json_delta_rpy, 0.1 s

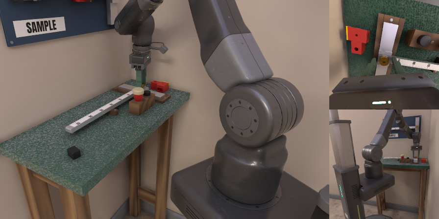R 620 -42 899, 0 1 -100, -70 71 1, 45. Base. Camera -177 396 1241, 73 -51 -45, -55 -83 5

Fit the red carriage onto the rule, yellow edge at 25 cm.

{"arm": {"position": {"x": 0.1, "y": -3.5, "z": 8.7}, "rotation": {"roll": 0.0, "pitch": 0.0, "yaw": 2.5}, "grip": 0.44}}
